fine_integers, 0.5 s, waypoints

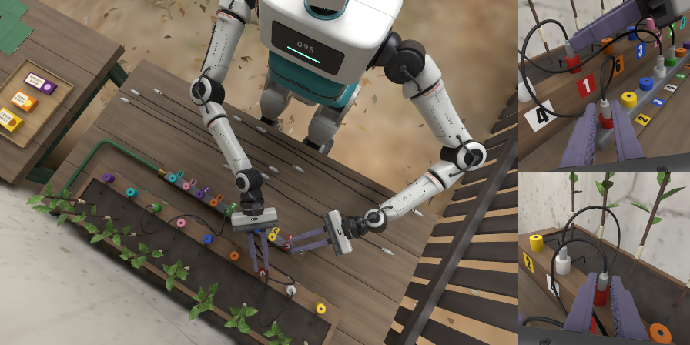R 689 179 144, 73 57 -38, 62 -78 1, 20. L 583 243 79, 68 -63 -37, -68 -73 0, 20. Base. Camera 632 154 1040, -20 -13 -97, -50 86 -2
68941,17894,14390,-22107,-7777,-14932,2046,58318,24266,7850,21480,-8532,14532,2038,0,0,0

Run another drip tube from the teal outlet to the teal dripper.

62755,11184,15931,-23271,-10115,-13089,2446,53778,31088,11089,22728,-10678,12667,2236,-4,1,3
